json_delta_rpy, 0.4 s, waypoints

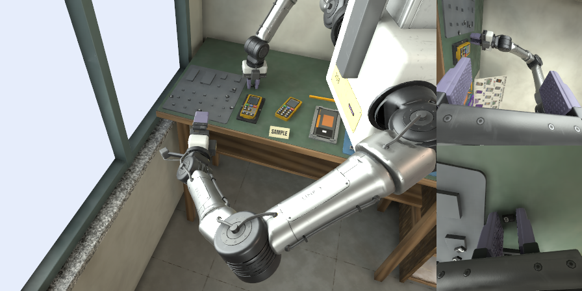R 235 -509 875, 0 0 -100, -100 -1 0, 21. L 445 -81 1045, -12 -99 0, 0 0 100, 94. Base. Camera 433 661 1787, -3 -67 -74, -100 4 1

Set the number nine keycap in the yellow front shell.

{"right": {"position": {"x": 0.0, "y": 0.0, "z": 4.5}, "rotation": {"roll": 0.5, "pitch": 0.1, "yaw": 0.0}, "grip": 0.10}, "left": {"position": {"x": -0.5, "y": 0.3, "z": -0.2}, "rotation": {"roll": -0.1, "pitch": 0.2, "yaw": 0.4}}, "base": {"forward": -0.3, "left": -0.5, "turn_left": 0.0}}
